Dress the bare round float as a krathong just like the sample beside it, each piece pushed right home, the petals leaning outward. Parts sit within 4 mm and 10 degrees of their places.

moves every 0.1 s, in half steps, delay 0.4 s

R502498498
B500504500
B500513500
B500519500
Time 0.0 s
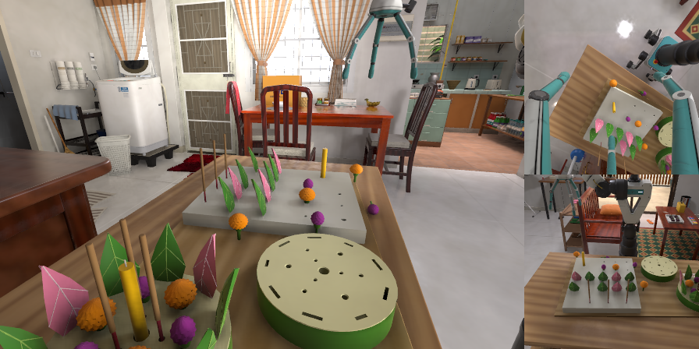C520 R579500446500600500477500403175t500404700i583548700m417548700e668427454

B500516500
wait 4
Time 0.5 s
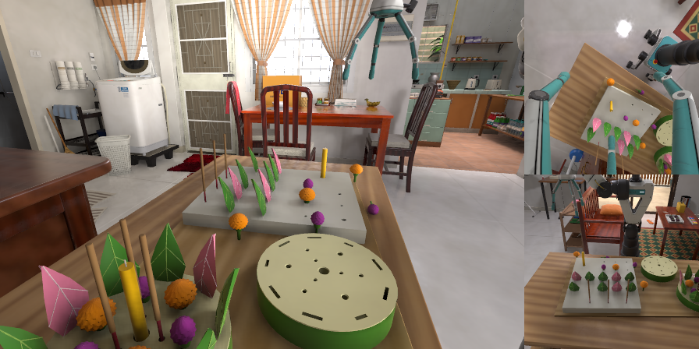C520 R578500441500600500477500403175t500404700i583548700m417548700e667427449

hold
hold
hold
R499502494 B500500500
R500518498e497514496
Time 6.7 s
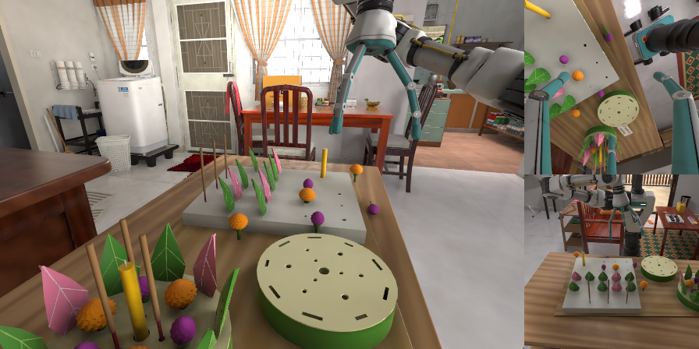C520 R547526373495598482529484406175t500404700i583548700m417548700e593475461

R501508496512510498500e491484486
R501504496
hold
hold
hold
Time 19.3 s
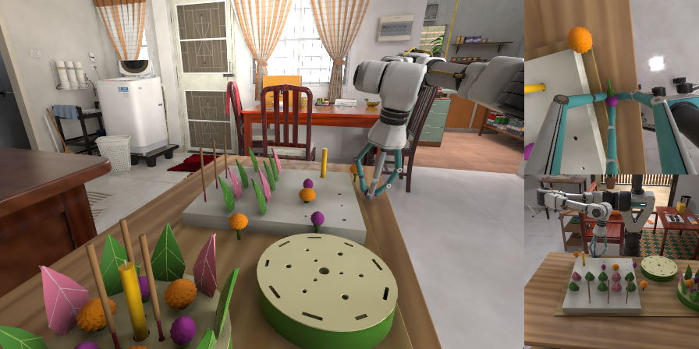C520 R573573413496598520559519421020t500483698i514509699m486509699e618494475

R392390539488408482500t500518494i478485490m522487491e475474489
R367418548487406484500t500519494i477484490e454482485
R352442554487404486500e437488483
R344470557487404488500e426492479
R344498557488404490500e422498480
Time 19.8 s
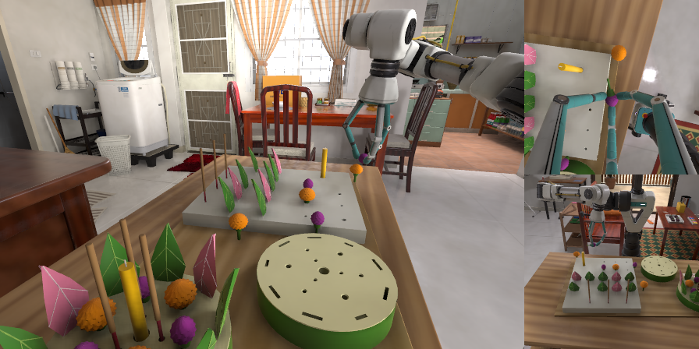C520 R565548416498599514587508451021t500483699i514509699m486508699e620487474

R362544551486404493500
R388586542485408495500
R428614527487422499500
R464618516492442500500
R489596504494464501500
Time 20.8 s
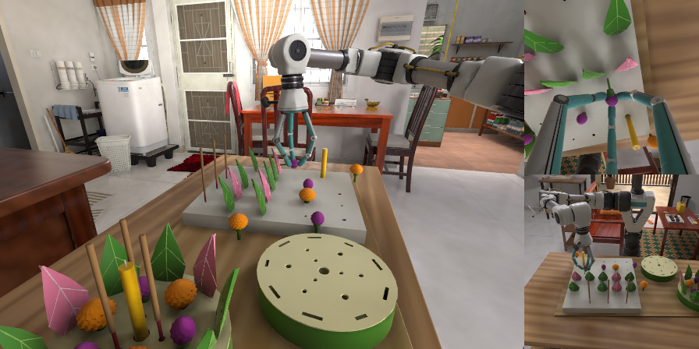C520 R523560430506600498582496557020t500483699i514509699m486508699e599492469

hold
hold
hold
R502502498
R502506498
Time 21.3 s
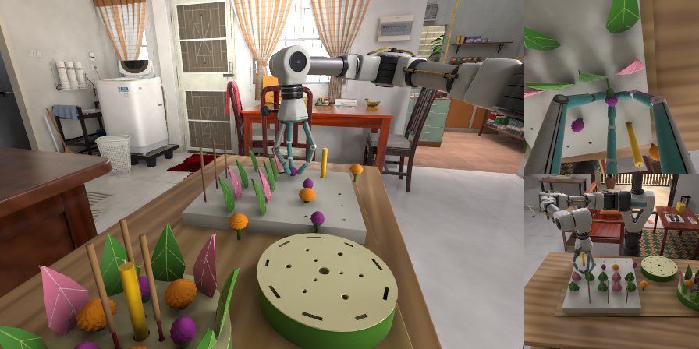C520 R522565430505600498581497559021t500482699i515508699m486508699e600494469

R502510498
R502508498
hold
hold
hold
Rt500510497i489491495m511492496
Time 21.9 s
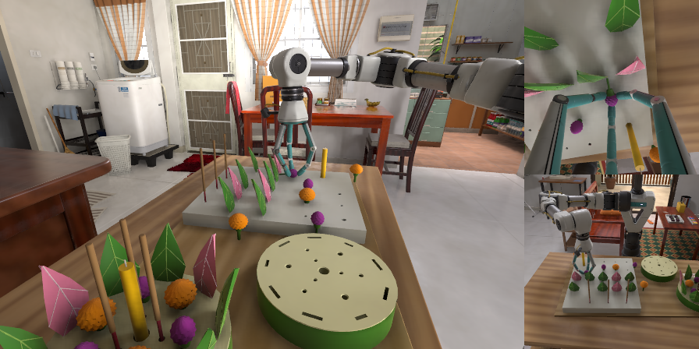C520 R522566430505600498581497559021t500482699i515508699m486508699e600495470

R502496498t500503499i496497499m504497499
Rt500499500i501500500m499500500
Rt500499500i501501500m499501500
R502496498t500498500i501501500m498501500
Rt500498500i502501500m498501500
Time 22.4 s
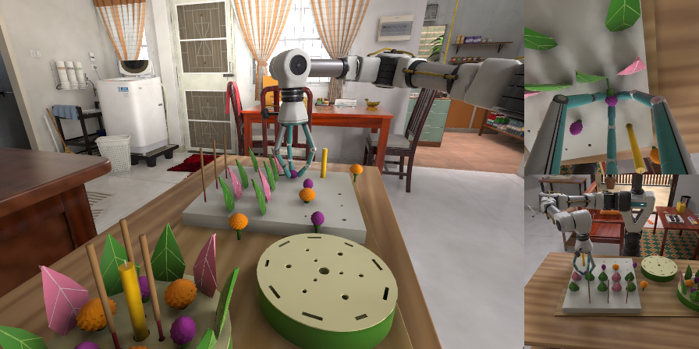C520 R523567430505600498581497559021t500482699i515508699m486508699e600495470

Rt500497500i503501500m497501500
R502492498i504502500m497502500
R500474498m497502500
R500452498e499478496
R500434498t500499500e497474495
R500428498500500500500
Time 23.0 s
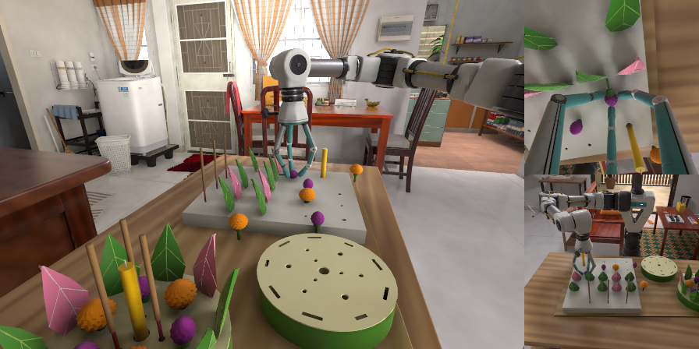C520 R523566430505600498581497559029t500478699i518510699m483510699e600495470

R500446498
R502468498
hold
hold
hold
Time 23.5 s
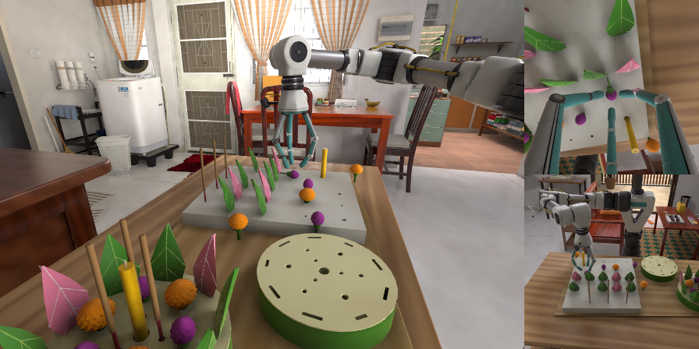C520 R522558431505600498581497559034t500476699i521512699m480512699e600491469

R502498498
R502486498t500496500i504503500m496502500
R502464498
R507442496500510502500i503502500
R518424496499526506500
R528428496499550513500
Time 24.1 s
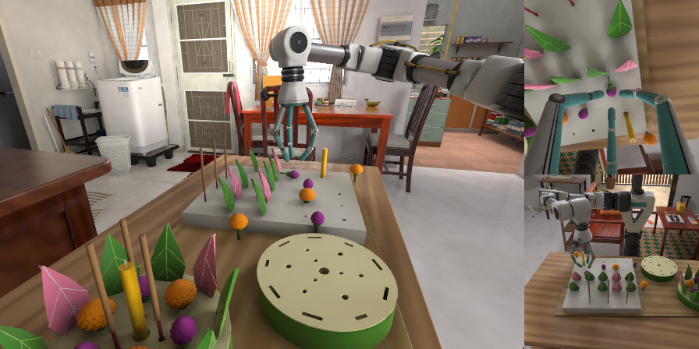C520 R522554431505600498581497559035t500476699i521512699m480512699e600490469

R530444496498574519500e561490520
R530466496495592524500
R530480496491602524500
R532488495485604526500
R532492495481604525500
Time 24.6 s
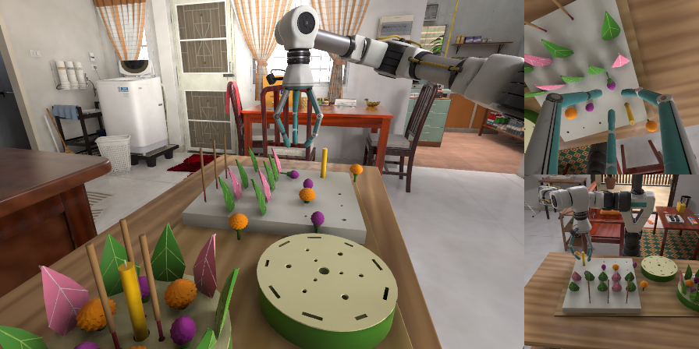C520 R524543430500600497590501545043t500472699i524514699m476514699e602487469

R534494495477604525500
R534496495472604524500
R533500493467602525500
R531504493462600524500
R531508493458598525500
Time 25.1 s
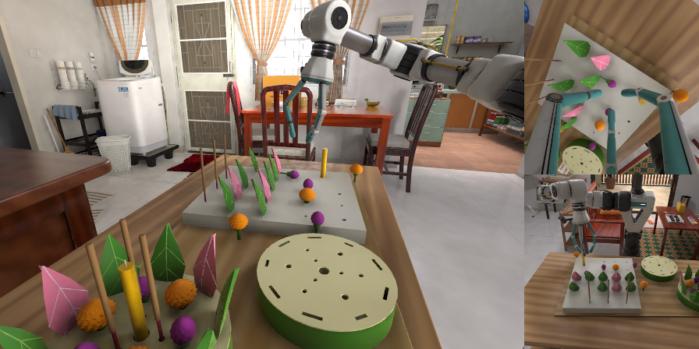C520 R529539430480598496595519475043t500472699i524514699m476514699e618489474

R529512494454598524500
R525524491452592522500
R518542488453582520500
R501564487462562514500
R481580488475538509500
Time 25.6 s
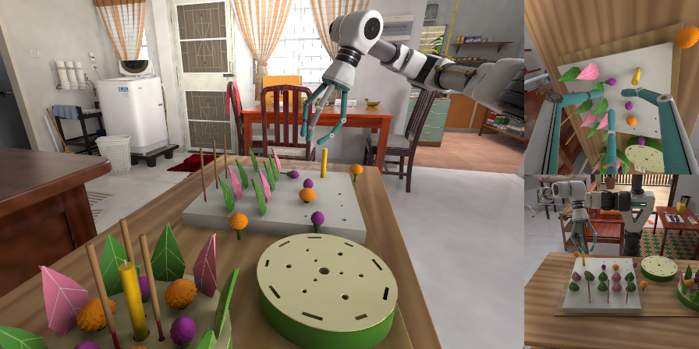C520 R534540429459591494551518416043t500472699i524514699m476514699e635497477

R469580490
R467564490
R476542493
R487524495
R493512495
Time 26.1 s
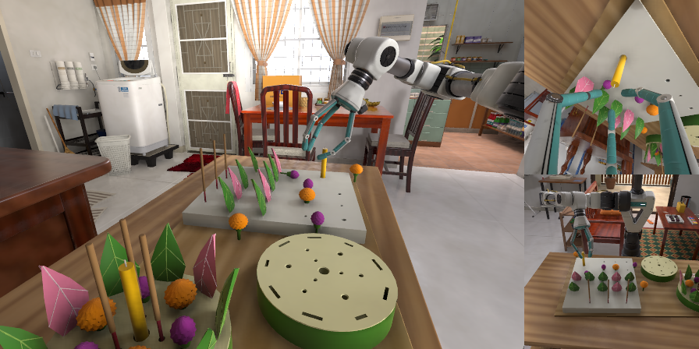C520 R534551428446584494506496400043t500472699i524514699m476514699e648504477

hold
hold
hold
hold
Rt500490501i496497502m505498502
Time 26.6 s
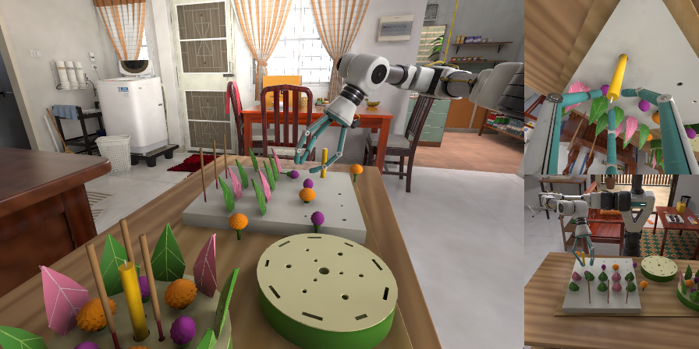C520 R529559427446584493505495400043t500472699i524514699m476514699e644505477

hold
Rt500490500i495497501m505497501
Ri492496500m507495500
Ri492496499m508495499
Rt500499500i492495499m508495499
Ri492495499m508496499
hold
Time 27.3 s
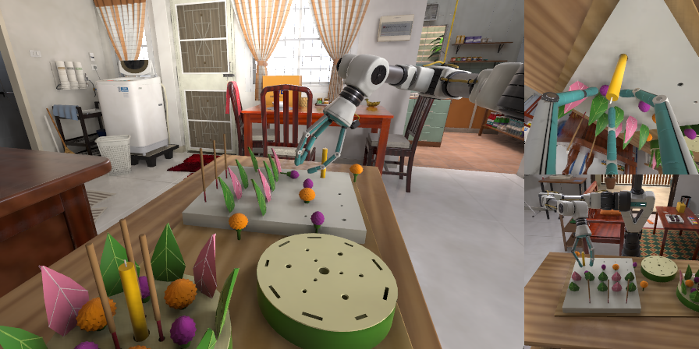C520 R529559427446584493505495400043t500462700i520511701m480512701e644505477

hold
hold
hold
R493510497
R485522497
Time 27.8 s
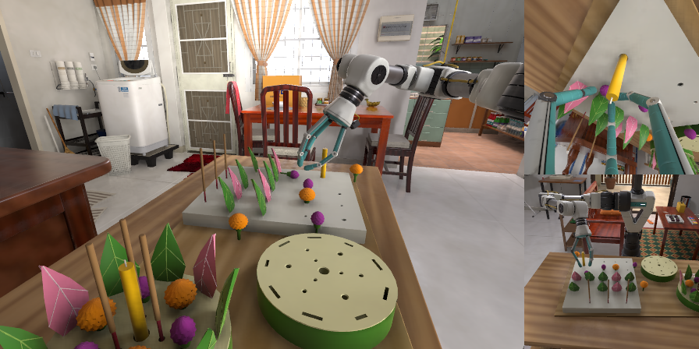C520 R529559427446584493505495400027t500460699i508505700m492505700e644505477

R479530496e482496504
R479530496502500500500e480492502
R480526494
R485524495
R489518496
hold
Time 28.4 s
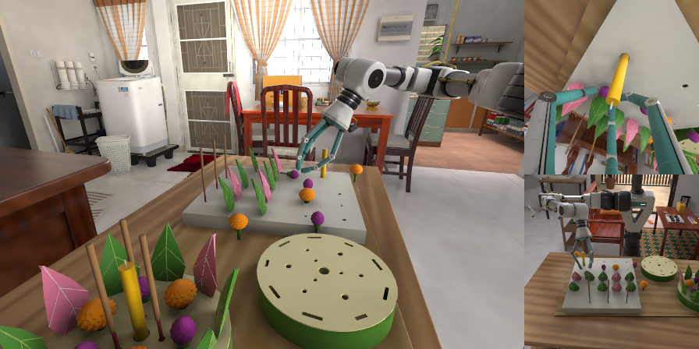C520 R527562427446584493505495400025t500460699i507504700m493504700e642505478

hold
hold
hold
Rt500513501
Rt500513501
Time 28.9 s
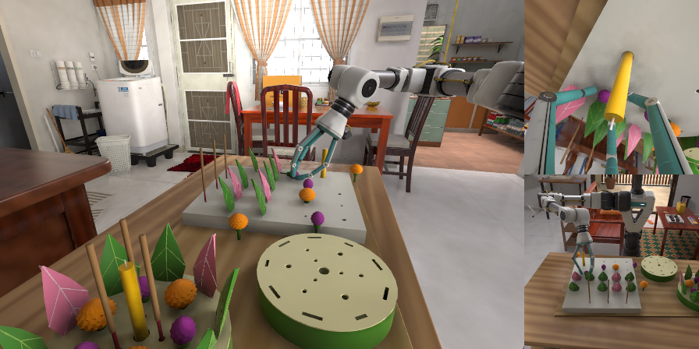C520 R524567426446584494505496400025t500460699i507504700m493504700e639503478

Rt500511500
Rt500504499
Rt500505498i500500499m499499499
Rt500506498m499498499
Rt500507498i500499498m500496498
Rm501495498
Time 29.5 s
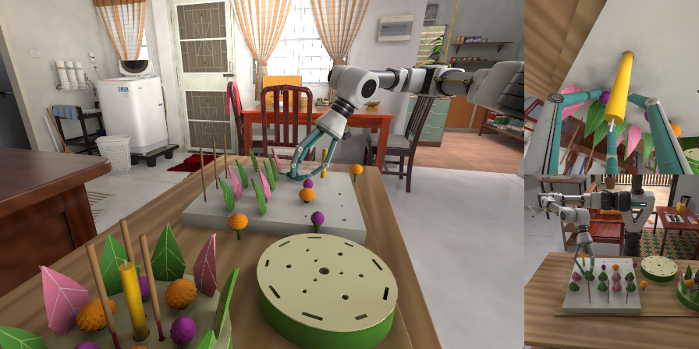C520 R524567426446584494505496400018t500471700i507504700m493505700e638503478

Rt500506499i500497499m502493498
Rt500505500i500496500m503492498
hold
hold
hold
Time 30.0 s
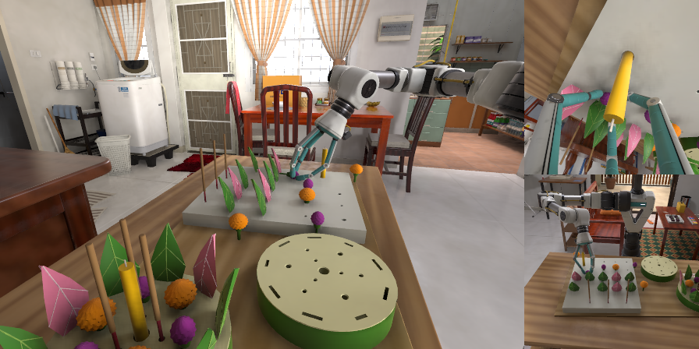C520 R524567426446584494505496400018t500474699i508505699m491506699e638503478

R501480496
R501462494498500500500
R497438476493502497500
R494424454486504491500
R487430419473510479500
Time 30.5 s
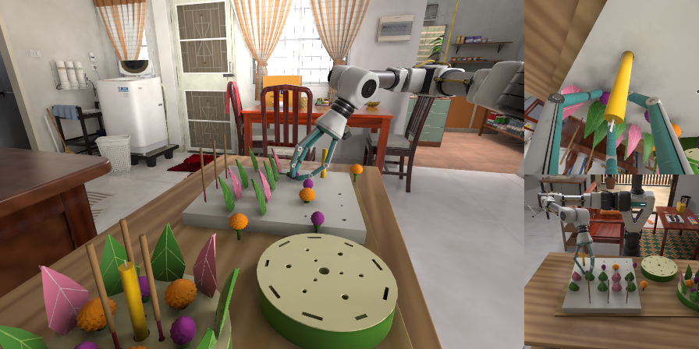C520 R524567426446584494505496400018t500473700i508503699m492504699e638503478

R481444388461516469500e400456490
R476462368451520461500e384460483
R475474360446524456500e383468478
R474480358445524452500e386474473
R474482358447524450500e387488469
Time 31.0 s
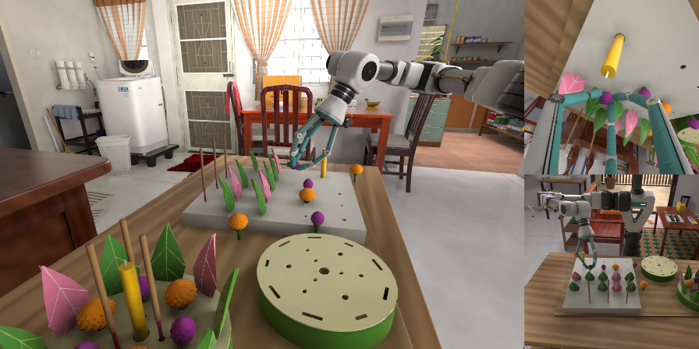C520 R523556420449586489502489401018t500473700i508503699m492504699e633500477

R474484358449524449500e388494462
R474486358450524447500
R474488358454524444500
R474488358455522442500
R474490356457520442500
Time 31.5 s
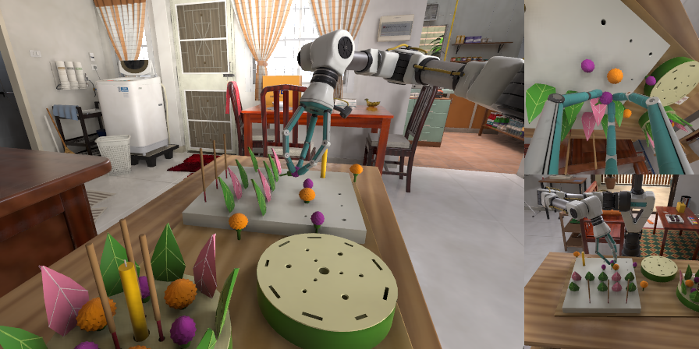C520 R520551391473589464478458412018t500473700i508503699m492504699e609492472

R476490356457520442500
R476490356459520439500
R476492356460518437500
R476496356465514438500
R478502357467512441500
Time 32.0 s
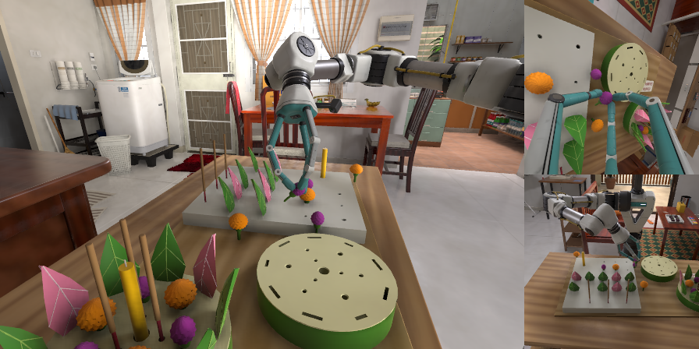C520 R516548361500579439446449434018t500473700i508503699m492504699e585494462

R482518375476508454500
R488536402483506467500
R493542436490504482500
R497540466
R501528484
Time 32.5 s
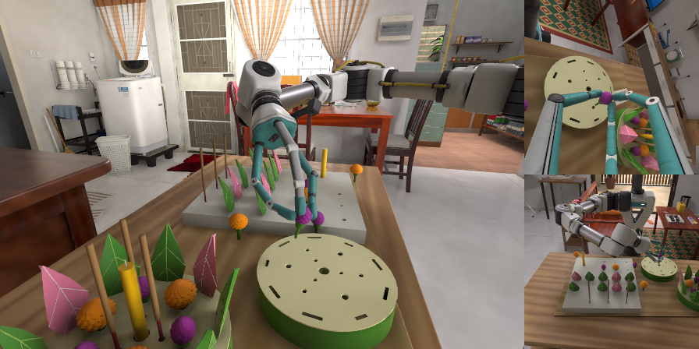C520 R513546331522556420419464453018t500473700i508503699m492504699e566505447

R501518494
R502510498
hold
hold
hold
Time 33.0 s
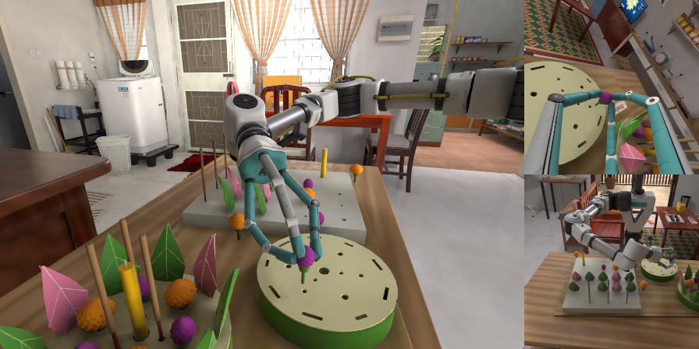C520 R511553317527546415413474458018t500473700i508503699m492504699e559514438

R502502500
R504504499502500498500
R506506501504500497500
R506506501
R504508501504500499500
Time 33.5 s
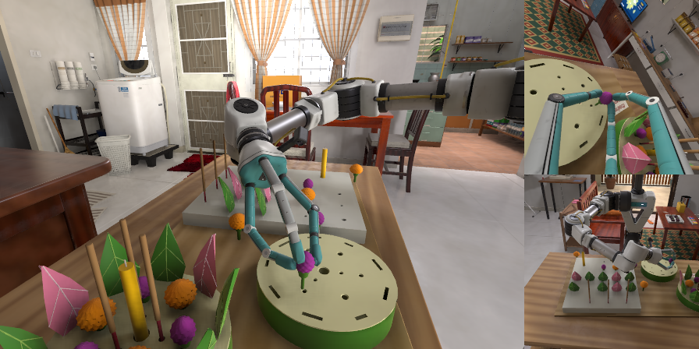C520 R511554317527546415413473458018t500473700i508503699m492504699e559515438

R502508500
R502508500
R502508498
hold
hold
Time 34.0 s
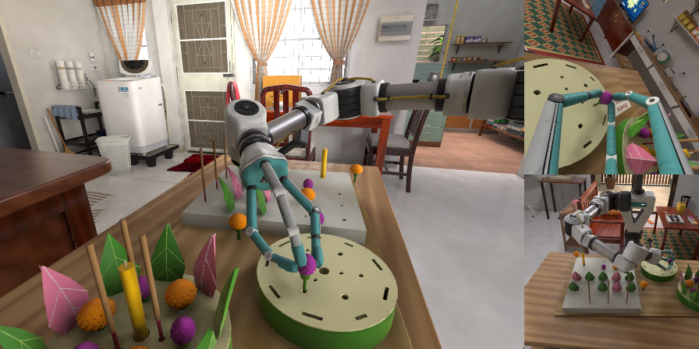C520 R512556318528547416413475457018t500473700i508503699m492504699e559515439

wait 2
R502504498
R502510498
R502518498
R502522498
R502522498
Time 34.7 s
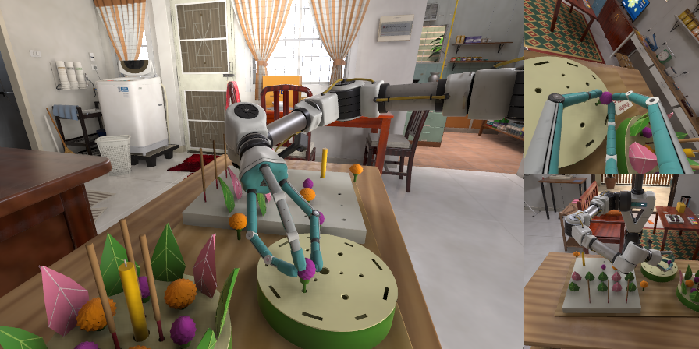C520 R512557318528547416413476457018t500473700i508503699m492504699e559515438

R502518498
R502512498
hold
hold
hold
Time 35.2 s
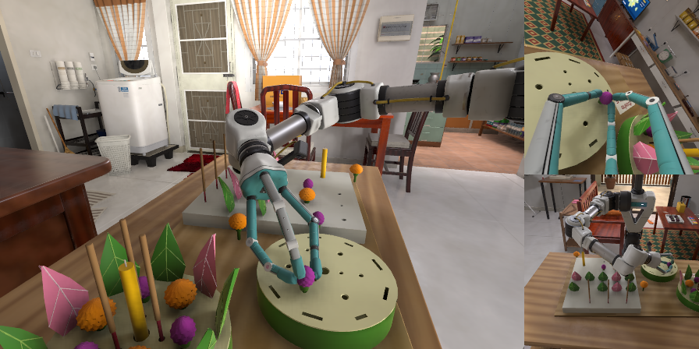C520 R512561318528547416413475457018t500473700i508503699m492504699e559517438

hold
Rt500487500i500503500m496502500
Ri500505501m494503500
Rt500486500i500506501m492504500
Rt500491499i500502500m498502500
Rt500498500i500498500m502499501
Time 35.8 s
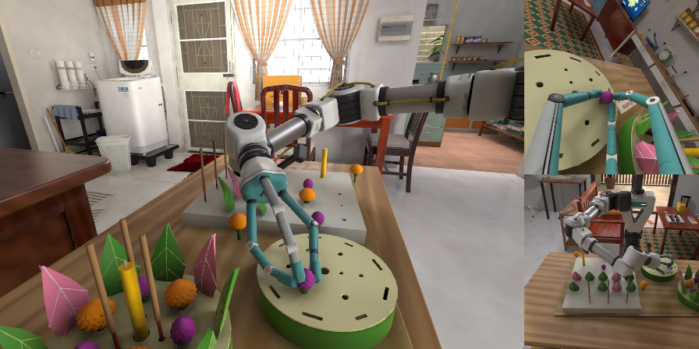C520 R512562318528547416413476458018t500473700i509504699m493504699e559518438

Rt500502500m504498501
Ri500497500
Rt500502500
hold
hold
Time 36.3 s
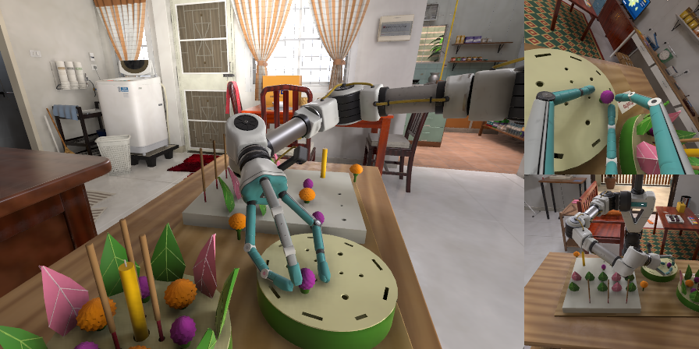C520 R512563318528547416413476457035t500456699i509508700m487507699e559518438

R499482513
R493466526
R491450533
R492446530
R495458517
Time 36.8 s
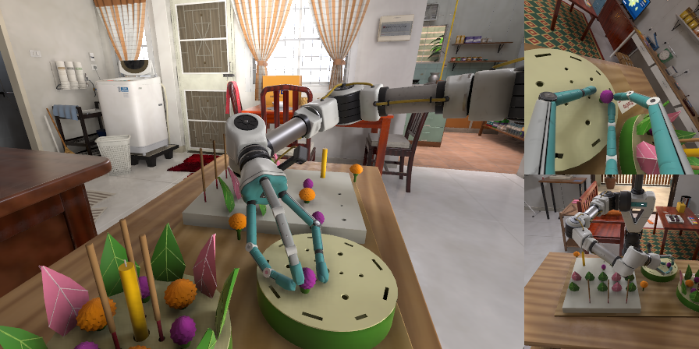C520 R512563318528547416413475457029t500459700i510506700m490506699e559518438

R498474509
hold
hold
hold
hold
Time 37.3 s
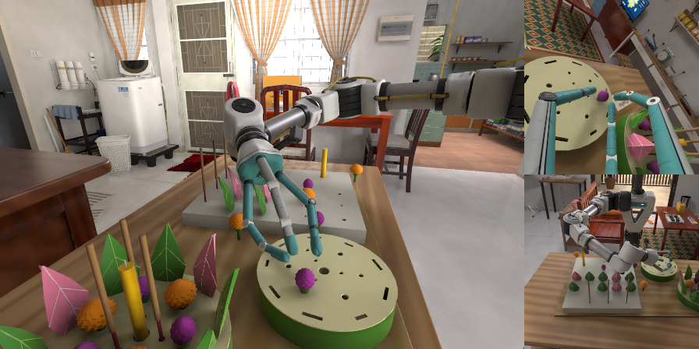C520 R510555324527547416413475458029t500459700i510506700m490506699e560514440

R499490515504498507500t500510500i517510500m483510500
R498482531508494517500
R502474549515486534500m486508500
R510472555520478547500
R519476559526470558500e524426526
R527480562532464563500e530424528
